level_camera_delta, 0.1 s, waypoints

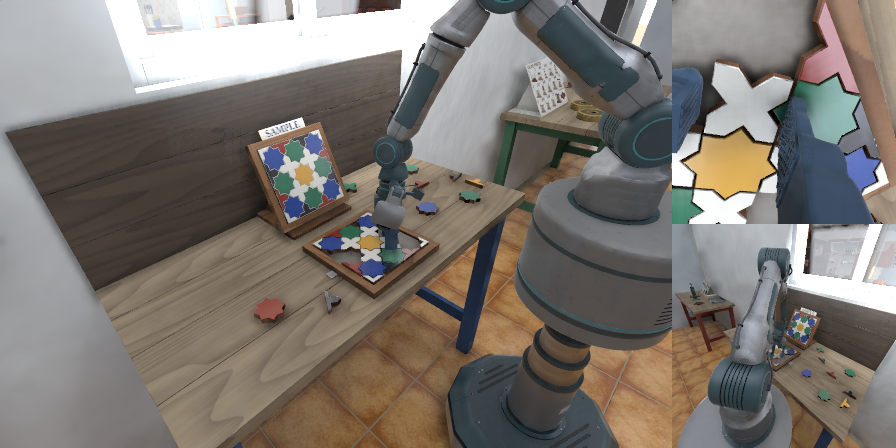R 121 572 761, 0 98 -19, -3 -19 -98, 56. Base. Camera 611, -2 55 83, 100 4 0

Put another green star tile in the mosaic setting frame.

R500496500500501500500 B500499500
